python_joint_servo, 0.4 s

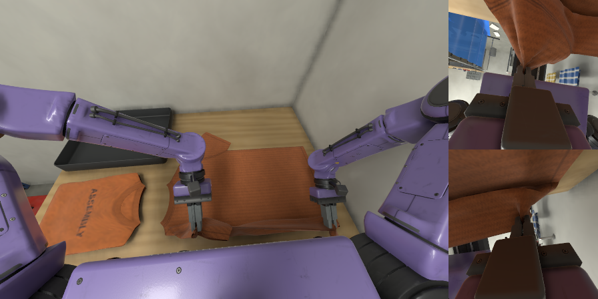R joints 135 29 -13 122 -10 -82 30, 180 -376 872, -85 -1 -53, 0 -100 1, 7. L joints 133 19 47 126 13 -83 77, 197 63 980, -77 0 -64, 1 -100 0, 5. Torso joints 733. Base. Head -5 55. Camera 123 -6 1438, 57 -5 -82, -9 -100 0
right.servo_j([2.360, 0.501, -0.224, 2.137, -0.170, -1.431, 0.517])
right.gripper.move(0.007)
left.servo_j([2.316, 0.327, 0.817, 2.194, 0.223, -1.452, 1.343])
left.gripper.move(0.005)
torso.move(0.733)
base.move(0.000, 0.000, 0.000)
head.move(-0.087, 0.958)

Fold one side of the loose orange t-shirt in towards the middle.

right.servo_j([2.368, 0.502, -0.236, 2.156, -0.184, -1.416, 0.514])
left.servo_j([2.322, 0.329, 0.819, 2.212, 0.220, -1.436, 1.342])
left.gripper.move(0.001)
base.move(0.004, 0.000, -0.002)
head.move(-0.085, 0.958)
